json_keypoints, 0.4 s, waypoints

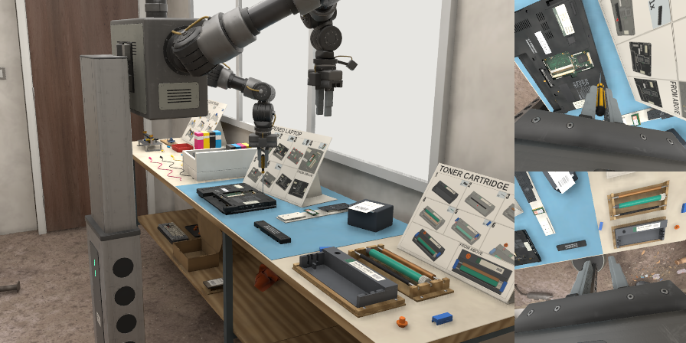R 450 -291 1242, 0 0 -100, -1 -100 0, 30. L 561 267 957, 0 0 -100, 84 -54 0, 14. Base. Camera -498 -1609 1457, 47 85 -24, 88 -48 0
{"right": {"points": [449.4, -290.5, 1361.6, 449.7, -265.6, 1241.6, 449.4, -315.5, 1241.6]}, "left": {"points": [561.2, 267.4, 1076.6, 575.2, 258.3, 956.5, 546.9, 276.4, 956.6]}, "base": [0.0, 0.0, 0.000]}

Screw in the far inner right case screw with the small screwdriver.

{"right": {"points": [449.3, -291.1, 1361.4, 449.6, -266.3, 1241.3, 449.3, -316.2, 1241.4]}, "left": {"points": [564.0, 268.7, 1077.2, 573.2, 272.4, 957.2, 554.7, 264.8, 957.2]}, "base": [0.0, 0.0, -0.001]}
